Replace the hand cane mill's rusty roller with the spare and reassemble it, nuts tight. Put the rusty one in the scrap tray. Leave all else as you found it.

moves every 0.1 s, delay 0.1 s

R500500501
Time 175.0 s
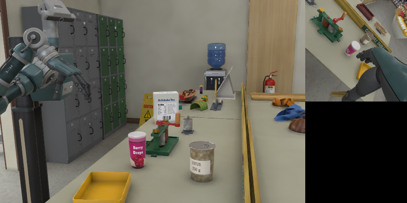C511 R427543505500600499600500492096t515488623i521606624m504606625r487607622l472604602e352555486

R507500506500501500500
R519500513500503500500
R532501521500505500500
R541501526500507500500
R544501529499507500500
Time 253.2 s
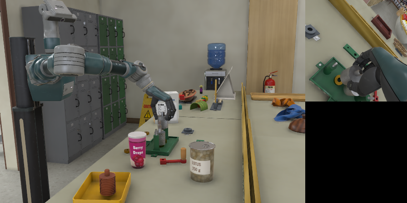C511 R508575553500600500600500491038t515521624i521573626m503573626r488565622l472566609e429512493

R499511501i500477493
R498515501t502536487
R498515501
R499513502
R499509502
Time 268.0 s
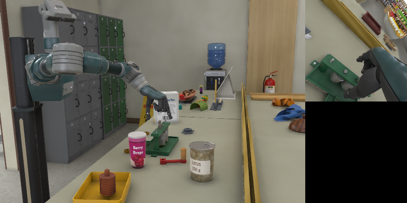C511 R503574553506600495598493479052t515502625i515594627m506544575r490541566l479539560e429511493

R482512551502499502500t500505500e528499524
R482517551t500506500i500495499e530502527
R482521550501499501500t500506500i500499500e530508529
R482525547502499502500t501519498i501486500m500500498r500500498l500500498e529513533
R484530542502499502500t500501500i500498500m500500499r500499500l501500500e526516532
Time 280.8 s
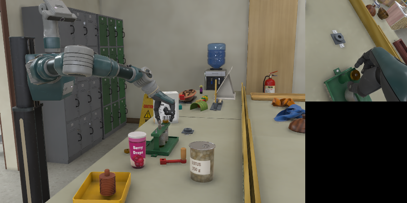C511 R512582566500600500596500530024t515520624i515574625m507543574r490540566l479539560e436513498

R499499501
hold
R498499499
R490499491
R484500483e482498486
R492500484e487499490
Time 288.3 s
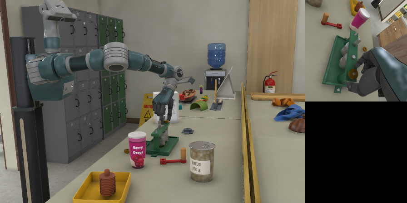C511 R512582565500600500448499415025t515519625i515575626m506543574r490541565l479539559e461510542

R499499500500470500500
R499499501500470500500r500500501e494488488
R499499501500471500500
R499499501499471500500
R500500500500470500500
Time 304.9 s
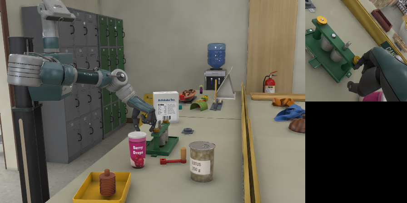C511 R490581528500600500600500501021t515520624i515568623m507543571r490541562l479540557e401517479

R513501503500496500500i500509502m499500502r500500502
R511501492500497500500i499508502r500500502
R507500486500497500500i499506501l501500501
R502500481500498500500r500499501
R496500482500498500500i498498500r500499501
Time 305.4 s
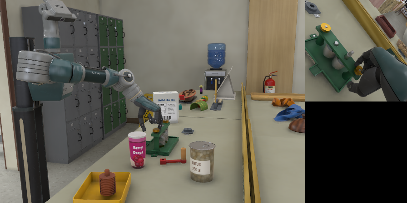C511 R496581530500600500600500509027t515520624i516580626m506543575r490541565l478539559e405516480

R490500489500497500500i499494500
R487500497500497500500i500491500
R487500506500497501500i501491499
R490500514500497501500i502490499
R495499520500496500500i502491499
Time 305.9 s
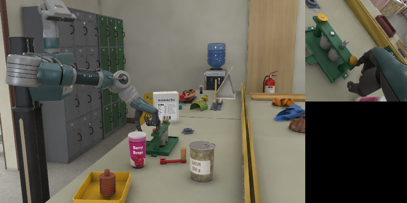C511 R492581524500600500599500512027t515519624i513580626m506543574r490540566l479539559e398518478

R499499525500495500500i503489499
R504499526501494500500i503487499
R507499524501492501500i504486499e514492504
R508499517501490501500i504487499
R508500511502490501500
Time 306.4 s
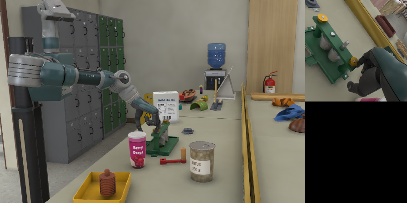C511 R494581524500600498599500513024t515519624i514573625m506543574r490540566l479539559e402516479

R503500504502491500500
R496500497501492500500
R489501490500494501500i503488498
R485501492500496501500i502487498
R483501502500496501500i502483497
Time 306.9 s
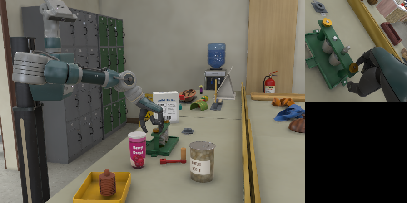C511 R496581525500600500597500524028t515520624i515581626m506543575r490540566l479539559e401517479

R485501514500496500500i503482497
R492500522500495500500i503487498
R499500520500496500500i501497500
R498501514i499507502
R495500509i498510502
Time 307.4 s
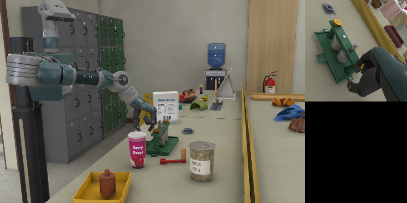C511 R491582529500600500596500529018t515520624i517563623m506543574r490540566l479539559e399518478

R502499509500499500500i498510502
R512499509
R518500505
R519500499
R517500492i499502500e511496504
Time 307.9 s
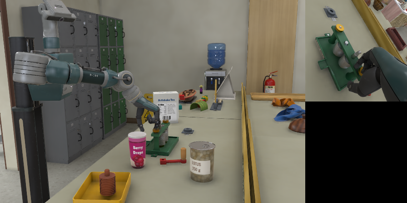C511 R494582533500600500595500530023t515520624i516572625m506543575r490540566l479539559e404516480

R513500488i499503500e505496502
R507500491
hold
Ri500499500
Ri500499500
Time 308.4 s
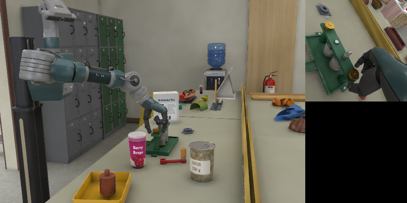C511 R501582528500600500595500530025t515520624i515575625m506543575r490540566l479539559e408515481

R498499500
R490498491
R482498484
R481498486
R483500495
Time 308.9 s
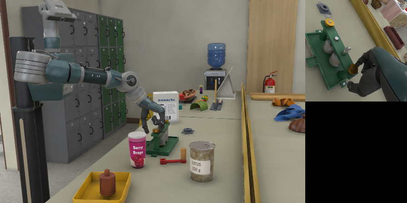C511 R497581525500600500595500530026t515520624i515578626m506543575r490540566l479539559e403516479

R485500506i501493500
R487500515i502492499
R491500521i502492499
R496500527i503490499
R502500528i503493500
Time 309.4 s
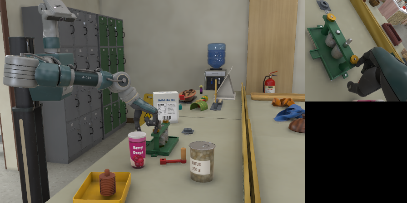C511 R491581522501600499596500526025t515519624i513576625m506543574r490540566l479539559e397518478

R511500513i501502501
R513501498i500504501
R510500489i499505501
R505499483i498506501
R500501479i498502500
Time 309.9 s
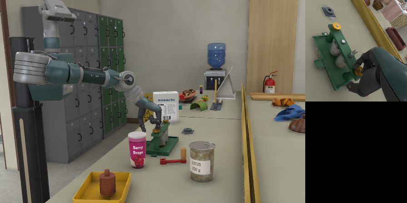C511 R496581530500600500595500531024t515520624i518573626m506543575r490540566l479539559e404517480

R492501485i498495499
R486501494i499492499
R485500506i500491499
R486500515i501490499
R492499521i502492499e503496501
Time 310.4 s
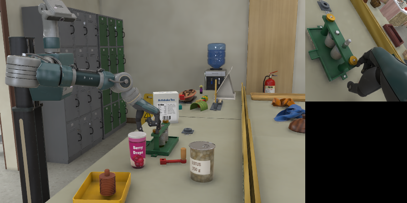C511 R493582522500600500596500529026t515519624i513578625m506543574r490540566l479539559e397519478

R498500525
R506500518
R511501508i500506502
R512500497i499507502
R511500489i499511502
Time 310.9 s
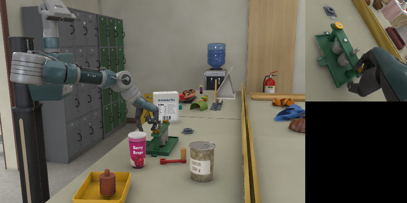C511 R493581531500600500595500530020t515520624i516565623m506543574r490540566l479539559e402517479

R507500482i497513502
R505500477i496517502
R510500476i494519502
R517501477i492519501
R520501483i490519501
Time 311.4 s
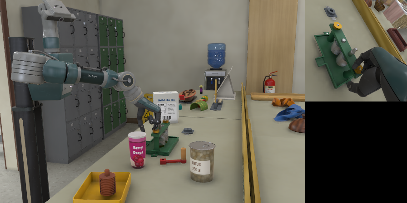C511 R494581529499600502594501533020t515520624i521566625m506543575r490540566l479539559e403517480

R516502493i488509499
R505500513i499495500
R500497520i502491500e510494504
R498497514i502490500
hold
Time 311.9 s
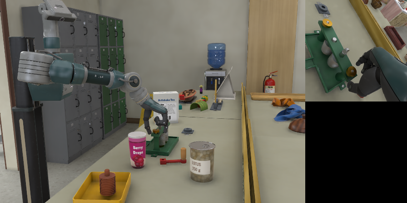C511 R500582527500600500595500530028t515520624i513581626m506543574r490540566l479539559e407515481

hold
hold
Ri500495499
Rt500506500i500489499
Rt500510501i501486500
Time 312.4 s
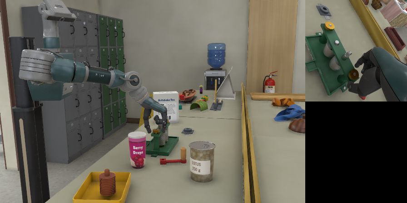C511 R500582528500600500595500530025t515519624i515575626m506543574r490540566l479539559e408515481

Rt500510500i501488500
Rt500510500i500496500
Rt500504499i501492498
Rt501517495i503479493m500500498r500500498l500500498
Rt504531487i507464484m500500497r500500497
Rt505541479i509456475r500500497l500500497
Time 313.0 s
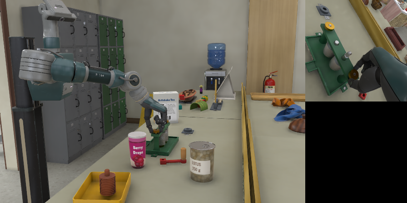C511 R500582528500600500595500530012t515528625i515566626m506543574r490540565l479540559e408515481

Rt505541479m500500497r500500497
R499499503t504541479i510455474m500500497r500500497l501501498
Rt503540480i510454474m500500497r500500497l501501498
R500499503500501501500m500500497r500500497l501501498
R500499503500509501500
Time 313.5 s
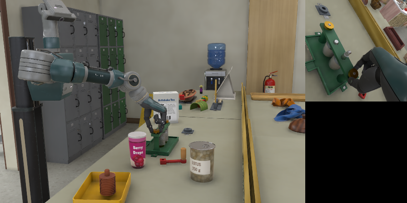C511 R500582528501600500596499529010t517530624i515566626m506544569r490540561l479540555e407515481

R500499503500518500500m500500497r500501497l500500498
R500499503500522500500
R500499502500523500500m500500497l500500498
R500498502500524500500
R500498501500524500500t510539480m500501497r500501498l500501498e514495507
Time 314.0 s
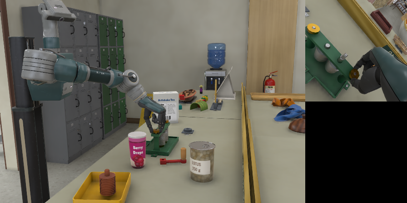C511 R500582529500600501600500495009t509531623i515565626m506544565r490541558l479541552e409515482

R500498501499524500500t513539480
R500498501499524500500
R500498500500524500500t518539480r499502499
R499498502500523500500t519539480i508458476
R499498502500523501500
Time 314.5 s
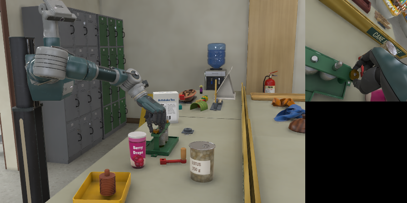C511 R501582528501600501588500453007t503532622i517563625m506545563r490543556l478542551e417513485

R498498502500523501500t523539480e519494512
R498498502499518500500
R497498502499512500500t527539479i507460477
R498499501500499500500t529540479
hold
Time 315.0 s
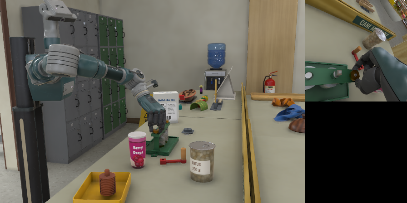C511 R501582528501600500571499430005t499533621i518561625m506545563r490543556l478542551e425512490

hold
hold
hold
R498499502500494501500t522536483i505465482
R498499501500487501500t512515497i501485495
R498499501500486501500t500499500i500501500
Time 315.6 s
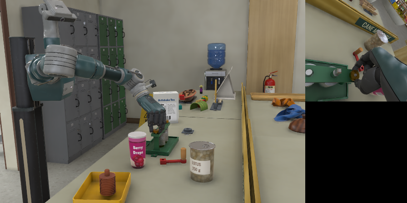C511 R501582528502600500576499436005t500533621i518561625m506545563r490543556l478542551e423512489

R498499501499488501500t500499500
R498499501499491501500t500499499i500501499
R499498500500494500500t500499500i500501500
R499490500t501496500i500503500m500500501
R499482500500499500500t508488502i498511500m500499505r500499502l500499501e495491499
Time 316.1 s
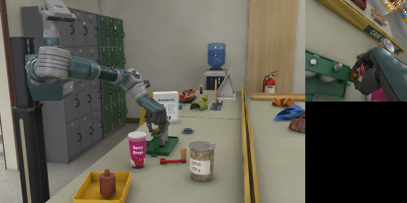C511 R501582529501600500587499452010t500529622i518564625m506545563r490543556l478542551e418513486

R498486501t511489502i498511500m500500506r500498506l500498505e497492500
R499494502t511493502i498507500m500500506r500498505l500499504e499497500
Rt508498501m500500506r500498507l501499506e500500500
Ri499500500m500499505
Rr500500501l500500501
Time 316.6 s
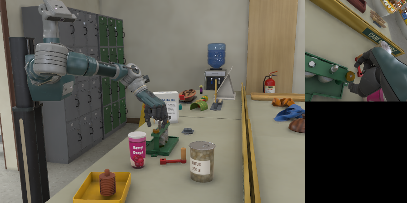C511 R501577528501600500588499452026t512519624i516575625m506544570r490541561l478540555e417511486

Rt501497501i500504501m500500506
Rt500488502i502515502m499504523r500501499l500500499
Rt500477501i504525501m498526544r500500501l501500501
Rt501474498i506524498m500552546r500500502
Rt501480497i506517497m501554529r500499503l500500502
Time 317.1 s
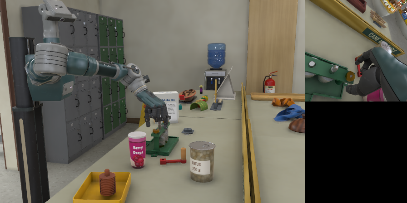C511 R501577528501600500588499452046t514507626i517589627m505547597r490541563l478540557e417510486

Ri505508498m502540509r500500502
Rm501519500l500500501
Rr500500501
R499498500500501500500t500502501i500494501m500497500l501499501
R501492498500507500500t500508501i500488501m500489499
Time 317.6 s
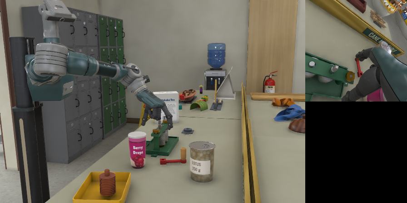C511 R501577528501600500588499452096t515488623i524606624m506605626r490540566l478540559e417510486

R504485494500513500500t500512502i500485501m500489500
R508488488500516500500t500514501i500488500m500489500
R510495483500517500500i500488500m500488500
R510502481500517501500i500488500m500488500
R511504481500517500500t500503498i500488500m500488500
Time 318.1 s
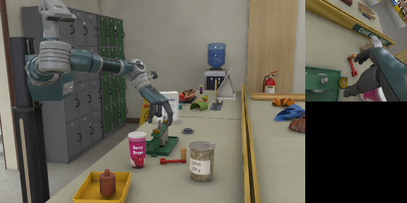C511 R504573523501600500575500434071t515503626i524587625m506590625r490540566l479539560e421509488

R511506481499518500500t500508499i500488500m500488500
R510508482499518500500t500511500i500495500m500489500
R510509483500517500500t500512500i500495500m500495500e514502509
R510510483500517500500t500512500i500498500m500497500e515502510
R510511483499517500500t500503500i500496500m500497500r500500499
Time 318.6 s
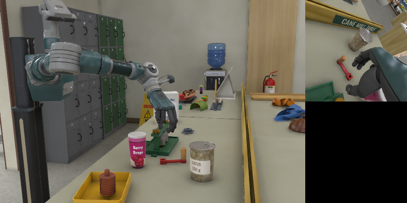C511 R510577512500600501550501413044t515514624i524573625m506573625r490540566l479539560e428510492

R509513484499517500500t501516497i499490498m500490497r500500497l500501498
R508515486500517500500t500502500i500501500m500499500r500500499l500501500
R506516488500517500500t501511498i500497499m500496499l500500499
R504517492500516500500t499496501i501506501m500505501r500500502l500500501
R503517496500514500500m500503501r500500501
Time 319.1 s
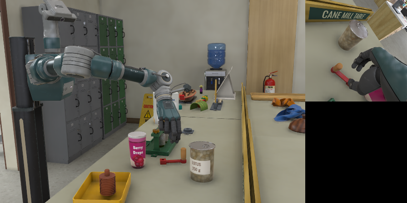C511 R515585504499600501519501402028t516525624i523568625m506568625r490540565l479540559e436514498

R501511498500509500500
R499503500i500501500
hold
hold
hold
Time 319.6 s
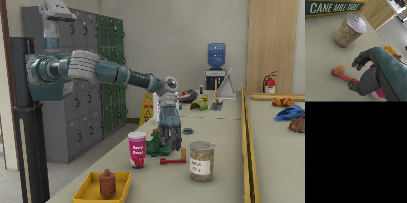C511 R516590502499600501506501400034t515523624i524571625m506571625r490540566l478539559e439517501

hold
R500509501499501500500
R500520501e505508505
R500527501500501500500e507512506
R499527501e506514505
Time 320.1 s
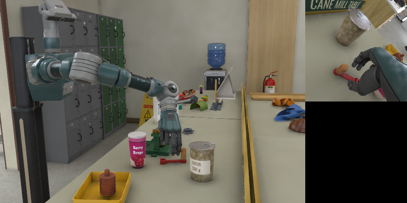C511 R516596502499600500505500400034t515523624i524571625m506571625r490540566l478539559e441519502

R499522501e504512504
R499515501e503509503
R499506501e502504502
R498503501
hold
